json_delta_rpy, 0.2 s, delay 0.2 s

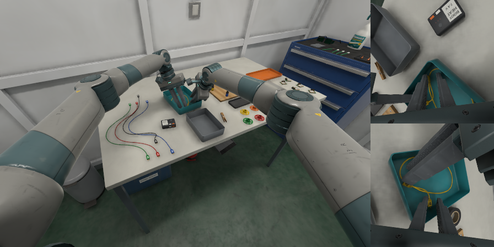R 871 120 37, 44 37 -82, 82 21 53, 21. L 799 164 33, -5 -39 -92, 0 92 -39, 21. Camera 140 18 534, 71 14 -69, 20 -98 0

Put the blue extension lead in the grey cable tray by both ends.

{"right": {"position": {"x": -13.4, "y": -11.5, "z": 24.2}}, "left": {"position": {"x": 1.8, "y": 11.3, "z": 27.9}}}
